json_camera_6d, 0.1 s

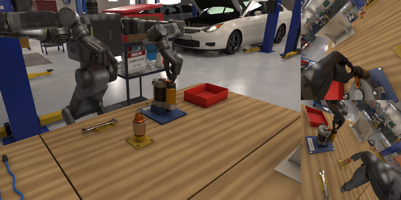R -193 -122 894, 1 92 39, 97 8 -22, 94, tips 15 -8 124, 24 101 126, 7 102 125, -10 40 66, -21 39 59. L 99 -98 1034, 1 92 39, -77 -24 59, 0, tips 9 -38 123, 18 -58 126, 7 -45 62, -10 -42 56, -22 -42 51. Base. Camera 1312, -2 -92 -39
{"right": {"position": [-0.193, -0.122, 0.894], "rotation": [0.230, -0.383, 0.895, 0.973, 0.079, -0.216], "gripper": 0.094, "thumb": [0.015, -0.008, 0.124], "index": [0.024, 0.101, 0.126], "middle": [0.007, 0.102, 0.125], "ring": [-0.010, 0.040, 0.066], "little": [-0.021, 0.039, 0.059]}, "left": {"position": [0.099, -0.098, 1.034], "rotation": [-0.636, 0.310, -0.706, -0.771, -0.243, 0.588], "gripper": 0.000, "thumb": [0.009, -0.038, 0.123], "index": [0.018, -0.058, 0.126], "middle": [0.007, -0.045, 0.062], "ring": [-0.010, -0.042, 0.056], "little": [-0.022, -0.042, 0.051]}, "base": [0.000, 0.000, 0.000]}

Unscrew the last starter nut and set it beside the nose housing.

{"right": {"position": [-0.194, -0.122, 0.895], "rotation": [0.230, -0.383, 0.895, 0.973, 0.077, -0.217], "gripper": 0.095, "thumb": [0.015, -0.008, 0.124], "index": [0.024, 0.102, 0.125], "middle": [0.007, 0.102, 0.125], "ring": [-0.010, 0.041, 0.066], "little": [-0.021, 0.039, 0.059]}, "left": {"position": [0.097, -0.099, 1.033], "rotation": [-0.174, 0.390, -0.904, -0.985, -0.056, 0.165], "gripper": 0.000, "thumb": [0.018, -0.050, 0.120], "index": [0.018, -0.041, 0.119], "middle": [0.007, -0.045, 0.063], "ring": [-0.011, -0.042, 0.056], "little": [-0.021, -0.041, 0.052]}, "base": [0.000, 0.000, 0.000]}
